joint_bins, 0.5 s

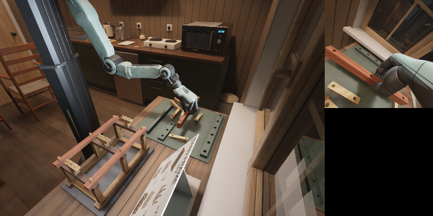R joints 21 17 79 -6 -58 9, 671 -224 58, 3 -1 -100, 87 -48 3, 12, tips 20 40 148, 31 71 150, 9 71 150, -14 45 71. Torso joints 776. Base. Camera 533 -960 594, -1 82 -57, 100 1 -2

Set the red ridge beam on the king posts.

154 120 191 147 75 98 0 128 128 128 128 128 128 128 128 128 128 128 128 128 128 128 128
